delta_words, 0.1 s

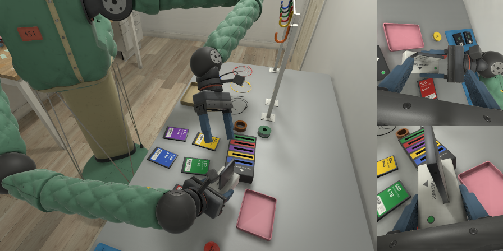R 73 579 331, 55 58 60, 76 -6 -64, 60. L 70 427 396, 15 64 -75, -71 -45 -53, 84. Camera 669, -2 70 72, 100 3 0

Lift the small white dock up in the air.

R left 3 up 17 near 4 tipnear 2 cw 9 tipright 2 close 10 L left 5 down 10 near 11 cw 4 tipright 7
